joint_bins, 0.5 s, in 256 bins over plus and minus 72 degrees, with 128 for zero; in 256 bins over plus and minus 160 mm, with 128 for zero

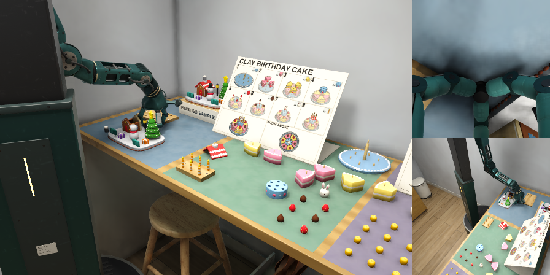R joints 67 10 69 19 -42 158, 274 -357 0, 7 5 -100, -60 80 0, 14, tips 0 -16 136, 13 8 136, -13 8 136. Torso joints 793. Base. Camera -928 -189 498, 87 -27 -41, -30 -95 0

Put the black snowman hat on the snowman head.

129 119 172 120 94 135 18 128 128 128 128 128 128 128 128 128 128 128 128 128
